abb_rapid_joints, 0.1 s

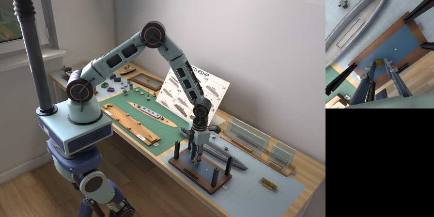R joints 37 48 -14 102 19 33 -38, 366 -367 43, 0 -1 -100, -42 -91 1, 33. Torso joints 407. Base. Camera -414 -934 936, 58 60 -55, 73 -68 4
MoveAbsJ [36.6,47.7,-14.0,101.9,18.9,32.5,-37.6], vmax, fine, tool0;
g_MoveTo 32.9;
Set_torso [407.3];
Set_base [0.0,0.0,0.0];

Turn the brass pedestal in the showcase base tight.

MoveAbsJ [41.8,47.1,-7.3,101.6,9.7,32.0,-58.1], vmax, fine, tool0;
Set_base [-0.1,-0.2,0.0];
